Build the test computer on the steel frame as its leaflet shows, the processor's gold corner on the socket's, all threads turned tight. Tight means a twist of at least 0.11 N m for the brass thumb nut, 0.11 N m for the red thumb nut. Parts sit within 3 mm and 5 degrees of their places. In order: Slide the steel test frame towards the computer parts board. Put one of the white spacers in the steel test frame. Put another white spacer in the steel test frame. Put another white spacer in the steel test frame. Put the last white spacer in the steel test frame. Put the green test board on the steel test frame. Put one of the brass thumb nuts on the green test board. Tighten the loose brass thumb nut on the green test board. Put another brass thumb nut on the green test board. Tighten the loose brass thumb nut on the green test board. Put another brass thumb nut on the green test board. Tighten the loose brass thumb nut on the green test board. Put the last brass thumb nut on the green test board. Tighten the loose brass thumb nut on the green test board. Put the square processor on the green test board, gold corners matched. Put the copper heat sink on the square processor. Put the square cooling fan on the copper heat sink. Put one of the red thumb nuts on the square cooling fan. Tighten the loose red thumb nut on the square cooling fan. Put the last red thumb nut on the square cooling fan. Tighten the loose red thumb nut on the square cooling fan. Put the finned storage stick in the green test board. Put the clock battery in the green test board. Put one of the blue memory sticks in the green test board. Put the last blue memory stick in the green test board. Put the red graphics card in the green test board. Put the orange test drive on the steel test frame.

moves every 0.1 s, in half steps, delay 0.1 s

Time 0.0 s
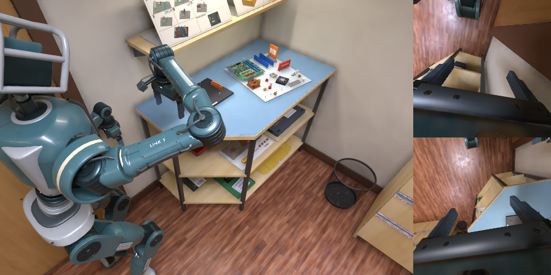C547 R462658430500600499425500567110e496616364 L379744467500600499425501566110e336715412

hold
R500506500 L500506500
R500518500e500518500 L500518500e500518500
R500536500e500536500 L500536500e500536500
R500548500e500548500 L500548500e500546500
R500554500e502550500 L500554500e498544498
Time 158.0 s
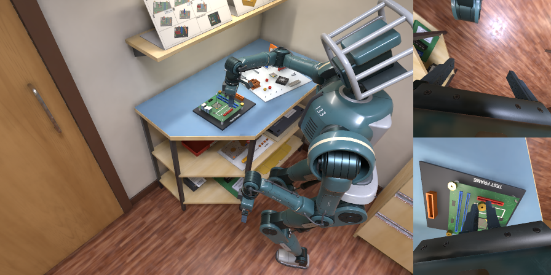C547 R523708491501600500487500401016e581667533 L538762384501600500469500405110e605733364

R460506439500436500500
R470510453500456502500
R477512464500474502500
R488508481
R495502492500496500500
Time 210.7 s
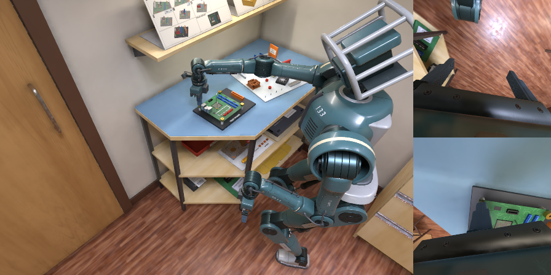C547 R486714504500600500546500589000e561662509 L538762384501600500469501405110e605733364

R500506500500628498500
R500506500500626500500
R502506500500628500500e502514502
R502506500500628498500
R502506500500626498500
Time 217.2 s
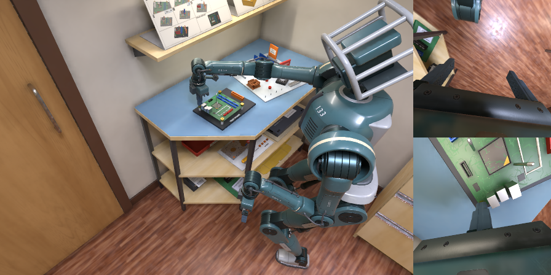C547 R486714504500600500551500414000e561665508 L538762384501600500469501405110e605733364

R500496500500492500500
R500494500500452500500
R502496500500406500500
R500500500500382500500
R500500500500376500500
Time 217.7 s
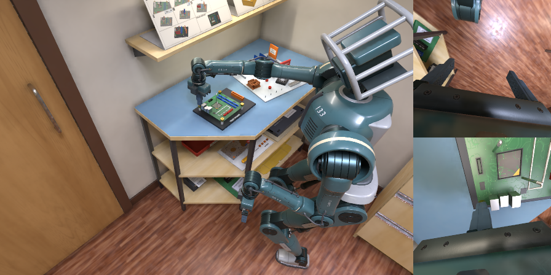C547 R486713504501600500589499454000e561664508 L538762384501600500469501405110e605733364

R500500500500376500500
R500500500498376500500
R500500500498374500500
R500500500500376500500
R500500500500374502500
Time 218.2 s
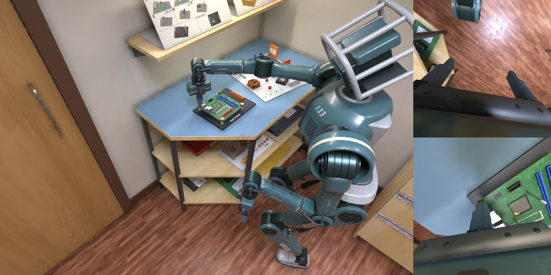C547 R486713504501600500581499559000e561663508 L538762384501600500469501405110e605733364

R500500500500374502500
R500500500500374500500
R498500500500376500500
R500500500500376500500
R500500500498376500500
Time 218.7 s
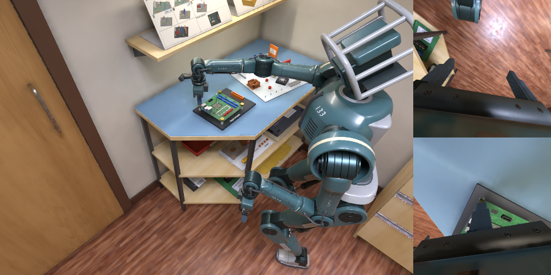C547 R486713504501600500483500599000e561662509 L538762384501600500469501405110e605733364

R500500500498376500500
R500500498500376502500
R500500500500374502500
R500500502500376500500
R500500500500376500500
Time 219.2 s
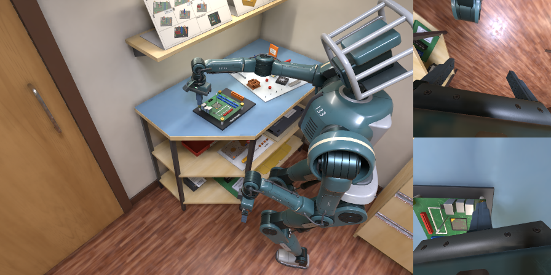C547 R486713504501600500404501528000e561661509 L538762384501600500469501405110e605733364

R500500498500376500500
R500500500500376500500
R500500500500382500500
R500504500500424500500
R500510500500478500500
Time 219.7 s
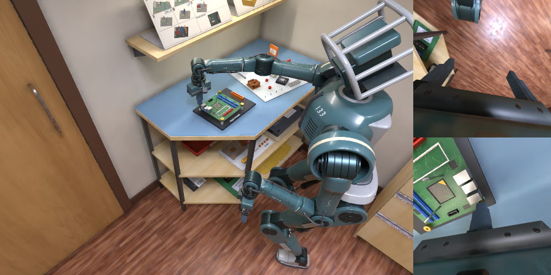C547 R486713504501600500421501438000e561660509 L538762384501600500469501405110e605733364

R500510500500544500500
R500506500500594500500
R500506500498620500500
R500506500500626500500
R500506500500628498500
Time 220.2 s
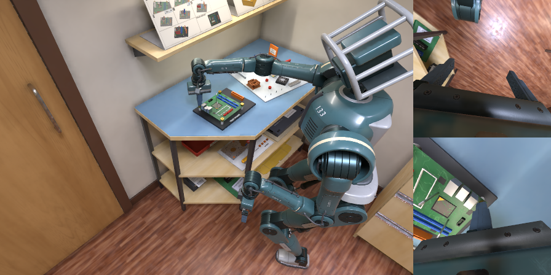C547 R486714504500600500400500505000e561661510 L538762384501600500469501405110e605733364

R500506500500628498500e502512496
R500506500500626500500
R500506500500626500500
R500506500500628500500
R500506500500626498500
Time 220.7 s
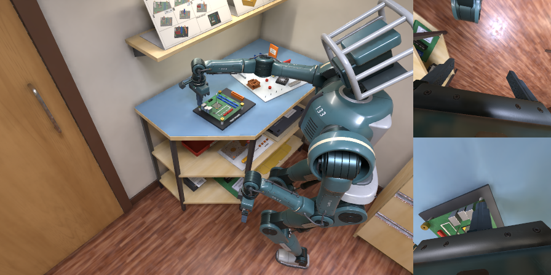C547 R486714504500600500450500587000e561662509 L538762384501600500469501405110e605733364

R500506500500628498500
R500506500500628500500
R500506500500628500500
R500506502500626500500
R502506500500626498500
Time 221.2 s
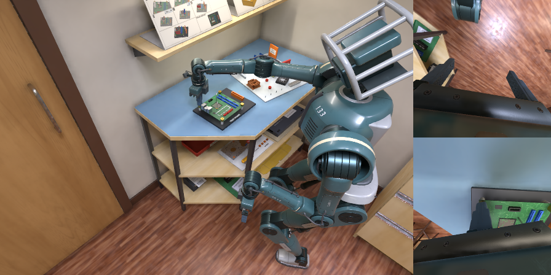C547 R486714504500600500565500576000e561663509 L538762384501600500469501405110e605733364

R502506500500628498500
R502506500500628498500
R502506500500626500500
R502506500500626500500
R500506500500626498500
